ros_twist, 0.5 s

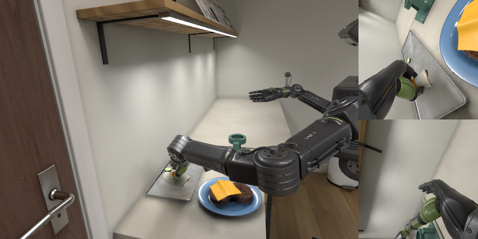R 510 -258 254, 21 97 15, 94 -15 -29, 96, tips 15 -12 123, 21 106 124, 4 106 125, -13 107 122, -28 104 102. L 518 442 41, 38 14 -91, -36 93 -1, 1, tips 16 -35 123, 16 -58 124, 7 -44 67, -10 -42 60, -21 -41 54. Base. Camera -31 987 518, 66 -69 -30, -74 -67 -7

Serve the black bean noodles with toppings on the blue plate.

right_twist: {linear: {x: 0.000, y: 0.000, z: 0.000}, angular: {x: 0.00, y: 0.00, z: 0.00}}
right_gripper: {position: 0.096}
right_thumb: {thumb_x: 0.000, thumb_y: 0.000, thumb_z: 0.000}
right_index: {index_x: 0.000, index_y: 0.000, index_z: 0.000}
right_middle: {middle_x: 0.000, middle_y: 0.000, middle_z: 0.000}
right_ring: {ring_x: 0.000, ring_y: 0.000, ring_z: 0.000}
right_little: {little_x: 0.000, little_y: 0.000, little_z: 0.000}
left_twist: {linear: {x: -0.083, y: -0.024, z: 0.077}, angular: {x: 0.01, y: 0.04, z: -0.64}}
left_gripper: {position: 0.000}
left_thumb: {thumb_x: 0.000, thumb_y: 0.000, thumb_z: 0.000}
left_index: {index_x: 0.000, index_y: 0.000, index_z: 0.000}
left_middle: {middle_x: 0.000, middle_y: 0.000, middle_z: 0.000}
left_ring: {ring_x: 0.000, ring_y: 0.000, ring_z: 0.000}
left_little: {little_x: 0.000, little_y: 0.000, little_z: 0.000}
cmd_vel: {linear: {x: 0.000, y: 0.000}, angular: {z: 0.000}}
